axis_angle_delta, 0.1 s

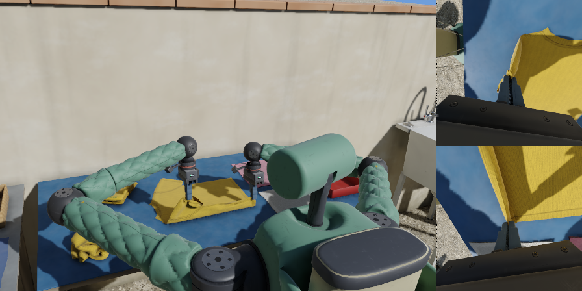R 701 -202 850, -20 0 -98, 98 1 -20, 3. L 691 109 916, -20 0 -98, 98 1 -20, 3. Base. Camera -525 526 1736, 83 -37 -41, -38 -92 5

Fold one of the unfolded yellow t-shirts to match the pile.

right position: 0.9 0.1 0.1; rotation: 0.05 1.00 -0.01 4.1; gripper: 0.0
left position: 2.8 0.0 0.0; rotation: 0.05 1.00 0.00 4.1; gripper: 0.3
base: 0.0 0.0 0.0
